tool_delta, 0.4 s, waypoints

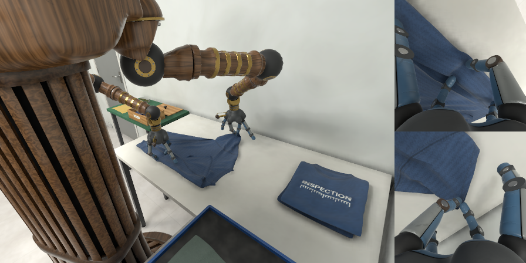R 208 629 1138, 10 99 10, 70 -14 70, 0, tips 0 -8 180, 115 0 177, 0 11 180, -127 0 173. L -278 674 1002, 0 100 0, -70 0 -71, 42, tips 0 32 178, 143 0 160, 0 -30 177, -146 0 157. Base. Camera 694, -4 47 88, 100 8 0

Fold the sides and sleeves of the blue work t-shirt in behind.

R500500500t500527481i501500500m500463473r497500498 L500491500500500500502t500497498i501500499m500505496r503500502 B500500500
